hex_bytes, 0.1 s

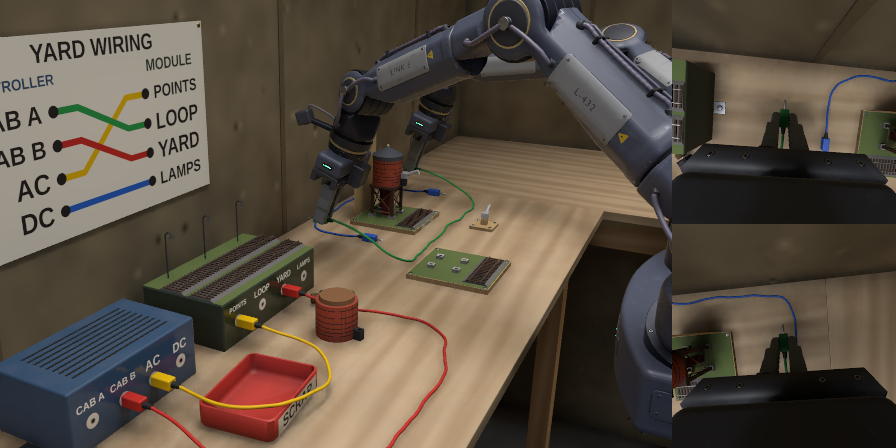R 164 385 1499, -30 94 16, 48 0 88, 12. L -19 385 1155, -31 94 15, 46 0 89, 12. Base. Camera 454, 0 33 94, 100 0 0

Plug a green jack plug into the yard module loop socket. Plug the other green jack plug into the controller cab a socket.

7F98036D8800800800FFF7F58106DA800800800FFF800800800
